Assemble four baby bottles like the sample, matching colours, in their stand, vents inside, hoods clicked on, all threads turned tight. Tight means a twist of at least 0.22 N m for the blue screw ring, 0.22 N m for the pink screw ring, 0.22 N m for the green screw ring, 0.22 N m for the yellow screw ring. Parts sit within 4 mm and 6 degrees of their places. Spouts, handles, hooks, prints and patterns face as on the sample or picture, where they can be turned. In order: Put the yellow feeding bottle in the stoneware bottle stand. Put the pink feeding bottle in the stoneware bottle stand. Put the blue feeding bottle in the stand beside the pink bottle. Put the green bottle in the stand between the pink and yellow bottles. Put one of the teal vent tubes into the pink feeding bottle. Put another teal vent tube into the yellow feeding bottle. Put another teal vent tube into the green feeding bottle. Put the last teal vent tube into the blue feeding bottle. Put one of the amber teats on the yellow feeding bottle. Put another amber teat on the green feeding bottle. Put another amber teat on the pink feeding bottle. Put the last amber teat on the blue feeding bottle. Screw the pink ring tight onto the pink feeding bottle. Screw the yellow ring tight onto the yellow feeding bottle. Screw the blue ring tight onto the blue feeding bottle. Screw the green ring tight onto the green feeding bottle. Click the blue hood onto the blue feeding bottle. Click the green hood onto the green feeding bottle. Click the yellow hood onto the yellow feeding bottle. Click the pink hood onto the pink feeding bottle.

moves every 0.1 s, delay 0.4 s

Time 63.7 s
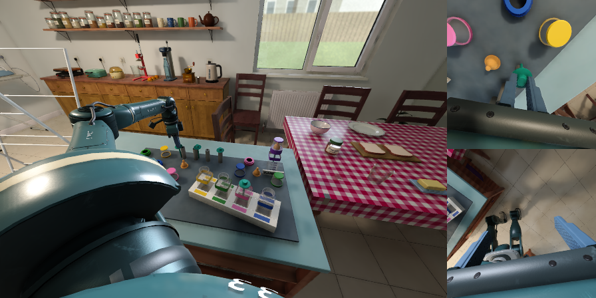C536 R612517242500600500569501428110e589483173 L442612410505600502477499597017e418545337 E546536

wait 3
L500486500
L500471500
L500457500
L500451498
L504451493500499500500
L509456486499498501500
L518465475499498502500
L525475465499498501500
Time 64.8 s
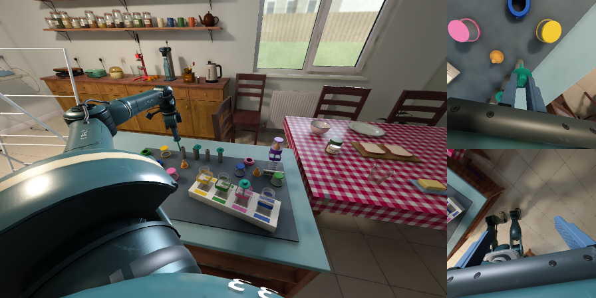C536 R612517242500600500569501428110e589483173 L442598410506600502477499597017e417543336 E546536

L528485459499497501500
L530492456499497501500
L531497455499498501500
L532500456499498501500
L532501456499498501500
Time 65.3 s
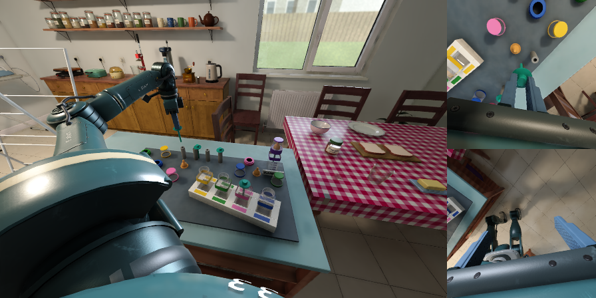C536 R612517242500600500569500428110e589483173 L450579397504600502474499596017e413541333 E546536

L532502455499497501500
L532502455
L532502456498498500500
L528505462498498500500
L522510470499498500500
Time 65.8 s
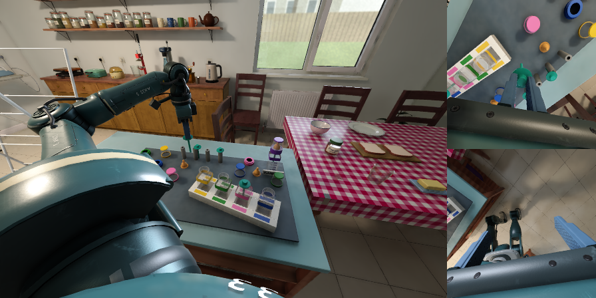C536 R612517242500600500569500428110e589483173 L468577371501600502469498595017e408541328 E546536

L513523483499499500500
L505534493
L501537499
L500532500
L500519500
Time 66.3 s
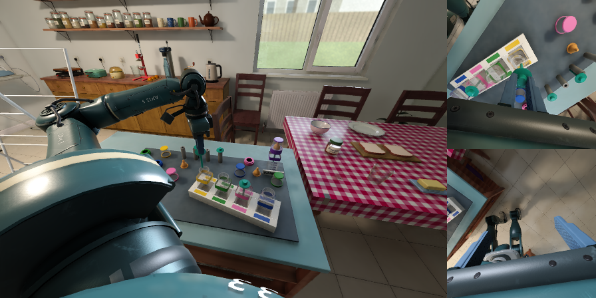C536 R612517242500600500569500428110e589483173 L481580354500600501466499594017e410541331 E546536

hold
hold
hold
hold
L501504501
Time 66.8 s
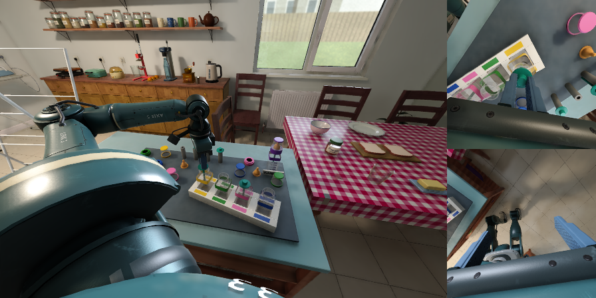C536 R612517242500600500569501428110e589483173 L481595353500600500466500594017e409541330 E546536

L502509502
L502509502
L501507501
hold
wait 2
L500500500500500500510
